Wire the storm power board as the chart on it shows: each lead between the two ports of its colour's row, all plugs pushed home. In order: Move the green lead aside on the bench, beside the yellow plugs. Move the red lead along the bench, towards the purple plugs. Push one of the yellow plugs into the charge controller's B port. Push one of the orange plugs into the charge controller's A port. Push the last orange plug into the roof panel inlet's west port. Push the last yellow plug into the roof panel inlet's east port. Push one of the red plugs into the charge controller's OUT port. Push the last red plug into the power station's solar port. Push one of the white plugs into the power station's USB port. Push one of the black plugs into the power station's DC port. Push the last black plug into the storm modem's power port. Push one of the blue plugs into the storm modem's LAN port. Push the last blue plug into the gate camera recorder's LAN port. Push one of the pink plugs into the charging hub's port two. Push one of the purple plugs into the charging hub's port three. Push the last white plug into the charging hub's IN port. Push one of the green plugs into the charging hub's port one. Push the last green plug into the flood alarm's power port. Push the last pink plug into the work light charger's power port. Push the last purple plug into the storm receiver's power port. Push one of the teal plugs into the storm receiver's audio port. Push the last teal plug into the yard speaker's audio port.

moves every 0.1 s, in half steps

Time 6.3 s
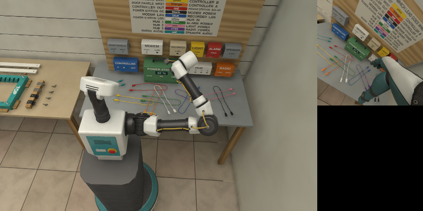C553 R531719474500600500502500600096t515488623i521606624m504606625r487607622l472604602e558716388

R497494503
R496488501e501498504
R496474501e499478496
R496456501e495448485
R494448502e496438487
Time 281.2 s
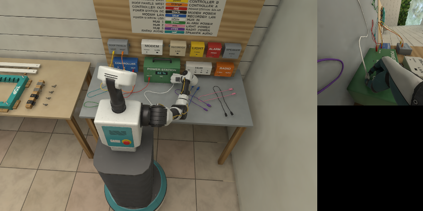C553 R531820559492567574400494494003t516535624i517560626m506545563r490543556l478542551e533784454

hold
R499500502500500500500
hold
hold
R497498505
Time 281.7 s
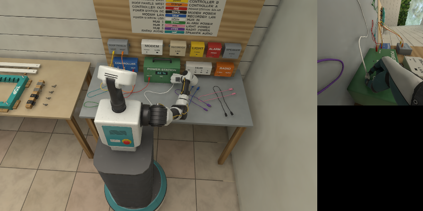C553 R531820559492567574400494494002t516535624i516560626m506545563r490543556l478542551e533784453

hold
R498498501500500500500
hold
R498498501
hold
R498496499
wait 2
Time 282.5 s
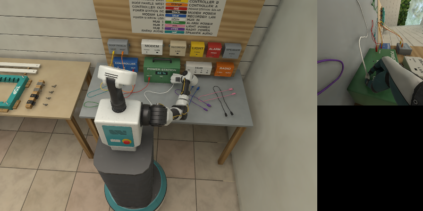C553 R531820559492567574400494494003t516535624i516560626m506545563r490543556l478542551e533784453

hold
Rt501526489i505471486
Rt500511497i502487496
Rt500499500i500501500
Rt500497500i500503500
Rt500496500i499504500
Rt500491500i499509499m500498503r500498503l501498502
Ri499507499m500499503r500499503l501497503
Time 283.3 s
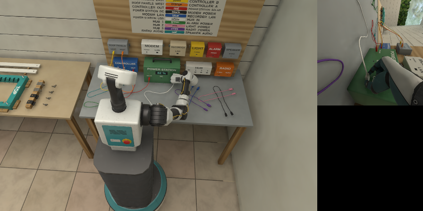C553 R531820559492567574400494494010t515529624i516565626m506545564r490543557l478541552e533784453

Rt500496500i500504499m500499507r500498506l500498505
Rt500501500i500498499m500500509r500498508l500499507
R499490490t500507500i501492499m500500507r500499506l500500505
R500480479502502499500t500502500i500498500m500500504
R501464456t500506499i500495499
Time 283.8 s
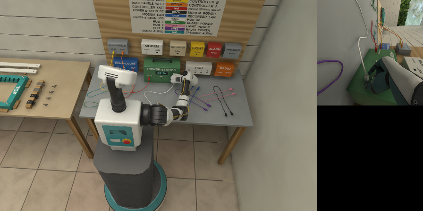C553 R532818557492567574400494495010t515529624i516564625m507544574r490540566l478539559e534785450

R502452432499504498500t499499500i499501500
R513442421491514499500t500506499i500494499m500500499r500500499
R530434422482530497500t501511497i502489497m500500497r500500497l501500497
R548440439476544497500t500497501i500502501m500500501r500500501l501500500
R557454455474552497500
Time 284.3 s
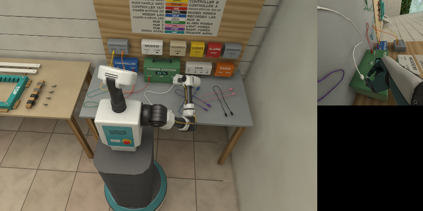C553 R538805540507574567401497513000t516536622i517557623m507543572r490540564l479539558e547787431

R564470464477556499500r500500502
R565480466479558500500
R566486463481560500500t500499500
R566490461483562499500
R568494456485562498500
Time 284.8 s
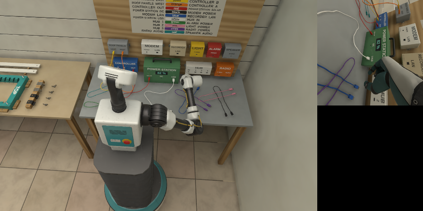C553 R556801530535584541420504560011t515528624i515565626m507543575r490540566l479539559e554784423

R568494456487562498500
R568494454489562497500
R568492454493562496500
R563492454494558495500
R554490456494552495500
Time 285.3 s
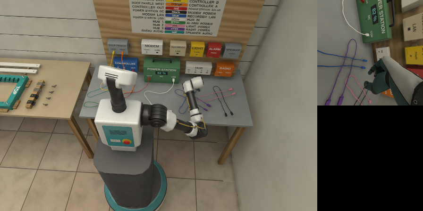C553 R574800518551585511461512591011t515528624i515565626m507543575r490540566l479539559e559780416

R543490464496544495500
R535492471499536496500
R521494481499522498500
R508494491499510498500
R499496498
